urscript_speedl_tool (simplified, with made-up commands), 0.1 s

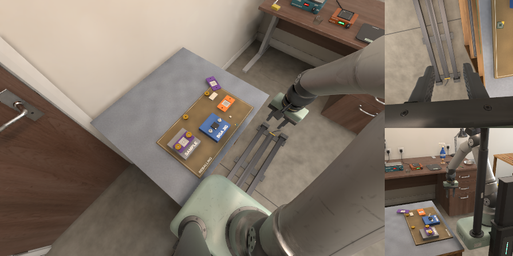R 329 575 313, 1 100 0, -70 0 71, 40. Base. Camera 722, 0 90 44, 100 0 0

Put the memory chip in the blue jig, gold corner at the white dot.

speedl(in_tool([0.060, 0.191, 0.113, -0.01, -0.01, 0.10]), a=5)
rq_move(195)
set_base([0.000, 0.000, 0.00])
